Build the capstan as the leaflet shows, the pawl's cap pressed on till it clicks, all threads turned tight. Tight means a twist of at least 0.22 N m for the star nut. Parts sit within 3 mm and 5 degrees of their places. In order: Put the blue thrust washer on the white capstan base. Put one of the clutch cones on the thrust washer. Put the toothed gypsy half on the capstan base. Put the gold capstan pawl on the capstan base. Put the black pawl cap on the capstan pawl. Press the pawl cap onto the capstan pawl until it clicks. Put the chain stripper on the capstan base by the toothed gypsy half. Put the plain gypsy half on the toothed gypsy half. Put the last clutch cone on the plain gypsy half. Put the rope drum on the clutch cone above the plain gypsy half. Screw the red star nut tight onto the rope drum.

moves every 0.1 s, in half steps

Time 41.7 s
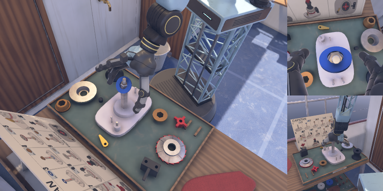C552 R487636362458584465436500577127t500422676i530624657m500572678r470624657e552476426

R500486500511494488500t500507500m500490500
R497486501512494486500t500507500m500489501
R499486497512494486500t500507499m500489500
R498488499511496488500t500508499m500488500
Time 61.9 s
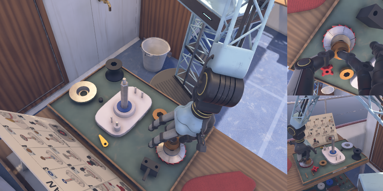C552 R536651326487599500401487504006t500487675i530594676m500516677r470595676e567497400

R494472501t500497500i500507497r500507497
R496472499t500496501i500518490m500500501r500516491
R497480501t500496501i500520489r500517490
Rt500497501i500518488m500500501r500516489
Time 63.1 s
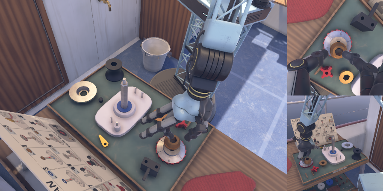C552 R536646327490596474401492506038t500469676i530624657m500530678r470625657e562487409

R497498508462498496500t500488500m500512500
R497496508460498494500t500488500m500511500
R498498506460498494500t500490500m500509500
R498498506460496494500
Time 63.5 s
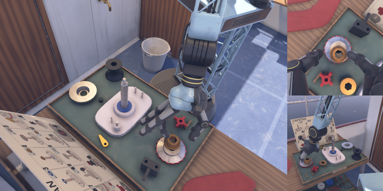C552 R535645328494586450400496506063t500456676i530625657m500542678r470625657e549484417

R498496506462496496500e414512526
R494484508469498496500
R492478509476498496500
R483502510
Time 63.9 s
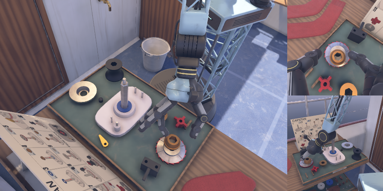C552 R534642329496575434400499505067t500454676i530625657m500544678r470625657e536485422

R480534511494498498500
R487536505
hold
R499500502
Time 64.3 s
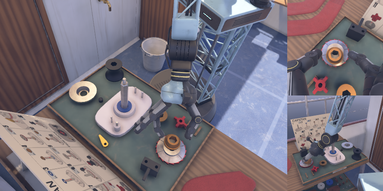C552 R532647330497574433400500504067t500454676i530625657m500544678r470625657e529490421

hold
hold
hold
R499520497
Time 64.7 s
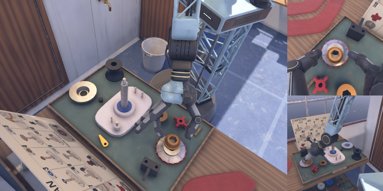C552 R532648330497574433400500504067t500454676i530625657m500544678r470625657e529490421

R498540492
R497548491
R499536494
R500524500
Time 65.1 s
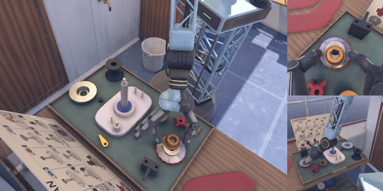C552 R532656328497574433400500504067t500454676i530625657m500544678r470625657e527496416

R500518500
R500512500
hold
hold
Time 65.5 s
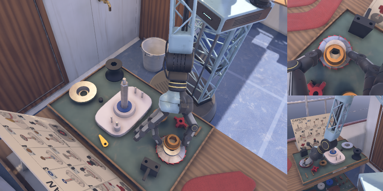C552 R531658328497574433400500504067t500454676i530625657m500544678r470625657e526499414

R500500500
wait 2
Rt500504500m500497500
Rt500505500m500495500
Rt500505500
Rt500505500m500495500
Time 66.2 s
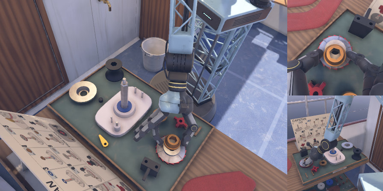C552 R531658328497574433400500504058t500458676i530625657m500540678r470625657e526499414

Rt500505500m500495500
Rt500505500m500495500
Rt500501500m500495500
Rt500504499i500499501m500494499
Rt500512497i500494505m500482495r500496503
Rt500520495i500493506m500471491r500492506
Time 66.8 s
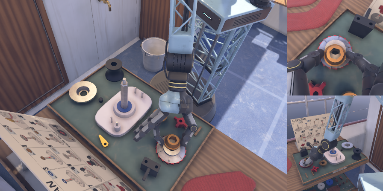C552 R531658328497574433400500504051t500461676i530623658m500536678r470624658e526499414

Rt500521494i500492506m500470490r500492506
Rt500522494i500492506m500469490r500492506
R500496500i500492506r500492506
R500492500i500492505r500492505
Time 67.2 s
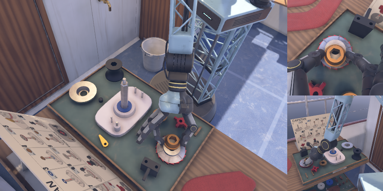C552 R531658328497574433400500504050t500462676i530613666m500535678r470613666e526499414

R500484500i500492505r500492505
R498472503i500492505r500492505
R492446509i500492505r500492505e514456536
R481418516i500492505r500492505
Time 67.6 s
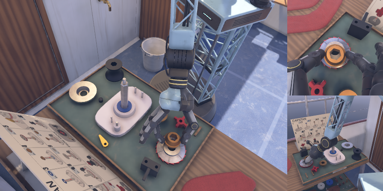C552 R531653329497574433400500504049t500462676i530603672m500535678r470603672e528494417

R471398524i500494503r500492504
R466394528
R465396529
R464396531500502500500i500498501r500498501
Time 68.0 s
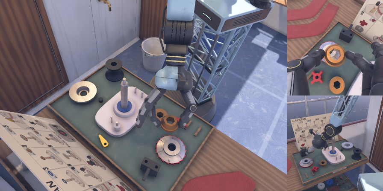C552 R525632334497574433400500504049t500462676i530597675m500535678r470596676e528480436

R458400537500508500500
R452406542500514500500
R443422548500520500500
R434438557500526500500
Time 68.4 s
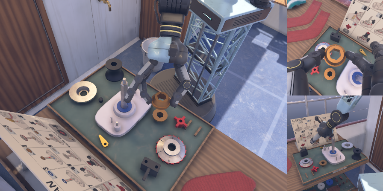C552 R515614342491574434401500514049t500462676i530596676m500535678r470595676e533468454

R426460566500528500500
R421476569500530500500e531476533
R417496572500528500500e518486520
R421510565500524500500e506496509
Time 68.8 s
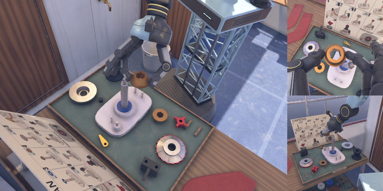C552 R499608356478574437406500533049t500462676i530596676m500535678r470595677e538463462

R438526552500518500500e492506494
R459534535500514500500e486512481
R481526516e491510482
Re500504490
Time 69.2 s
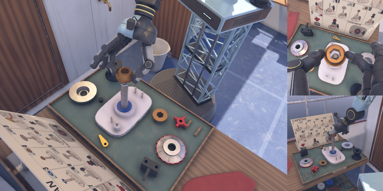C552 R489614364472574439409501542049t500462676i530596676m500535678r470595677e535464460

hold
R502496501502500501500
hold
hold
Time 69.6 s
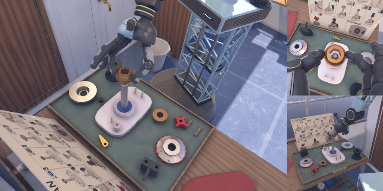C552 R489614364472574439409500542049t500462676i530596676m500535678r470595677e536464460

R499512502504500498500
R497524501507500497500
R498530499507500497500
R500524500
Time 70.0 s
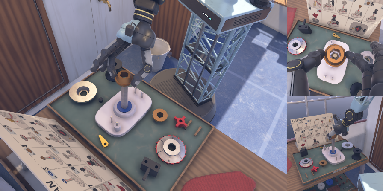C552 R489618364473577442409500542049t500462676i530596676m500535678r470595677e534466457

R501518503
R501514503
R502514501
R502514501
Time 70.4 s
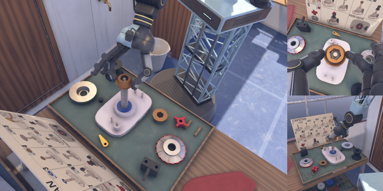C552 R489622364473577442409500542049t500462676i530596676m500535678r470595677e533468454

R499514502
R502514501
R502508501
R502502501
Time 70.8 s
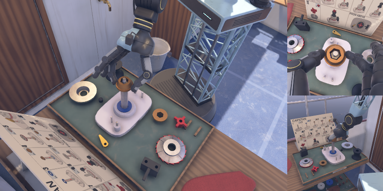C552 R489625364473577442409500542049t500462676i530596676m500535678r470595677e531469452

hold
hold
R500516500497500501500
R502534501496500502500
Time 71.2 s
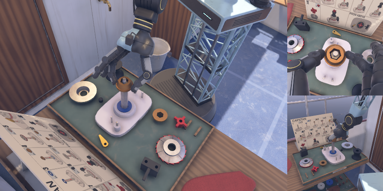C552 R489626364473577442409500542049t500462676i530596676m500535678r470595677e530470452

R501560503496500502500
R502574501496500502500
R501584503496500502500
R500582500
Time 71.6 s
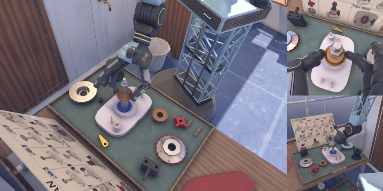C552 R489640364472575440409499542049t500462676i530596676m500535678r470595677e521480442

R502568501
R501552503
R501534503
R500520500
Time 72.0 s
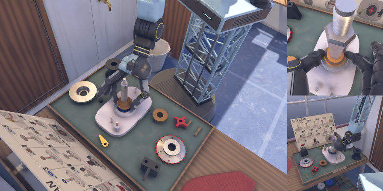C552 R489652364471574439409499542049t500463675i530596676m500535678r470595677e515489435

R500508500
hold
hold
hold
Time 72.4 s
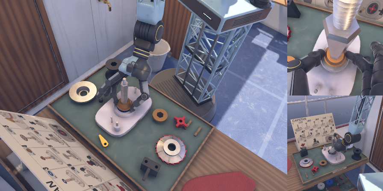C552 R489653364471574439409499542049t500462675i530596676m500535678r470595677e514490434

hold
R500500500t500516496i500499500m500476493
Rt500505499i500499500m500491498
Rt500499500i500501500m500500501
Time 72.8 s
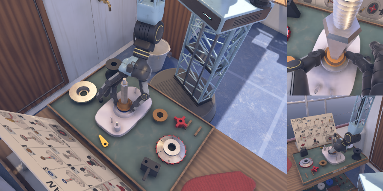C552 R489654364471574440409499542051t500462676i530595676m500536678r470595677e514490434

Ri500501500m500501500
R502492504t500499500
R505484511t500499500m500500499e513484509
R508470517t500497500m500503500e521472519
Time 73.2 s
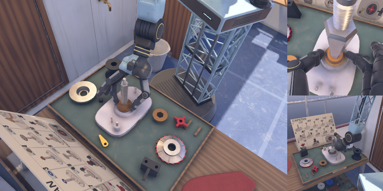C552 R489651365471574439409499542053t500461676i530596676m500537678r470595677e515489435

R511456522t500497500i500513493r500514493e527460531
R515438535t500497500i500517490r500517491e535444548
R519432542i500516490r500517490e542438558
R516452530i500514490m500501500r500513491
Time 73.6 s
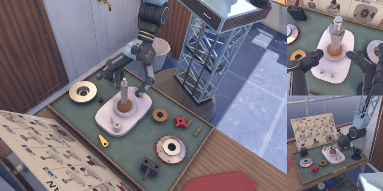C552 R493639372471574439409499542058t500458676i530612667m500540678r470612667e522478444

R507482512i500513490r500511492
Ri500510492r500509492
Rr500507494
R504496501501500498500t500501500i500503497m500498500
